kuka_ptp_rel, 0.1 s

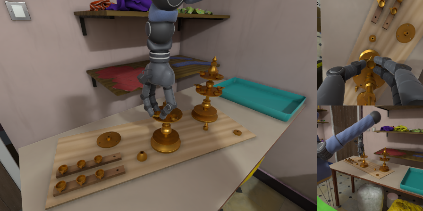R joints 128 31 -120 116 -68 25 159, 677 -127 186, 0 0 -100, 98 22 0, 18, tips 0 -22 176, 15 19 178, -15 19 178. Torso joints 570. Camera 282 136 478, 73 -48 -49, -55 -84 2

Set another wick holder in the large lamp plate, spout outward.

PTP_REL {A1 0.06, A2 -0.01, A3 0.01, A4 -0.01, A5 -0.02, A6 0.06, A7 -0.01}
GRIP(3.6)
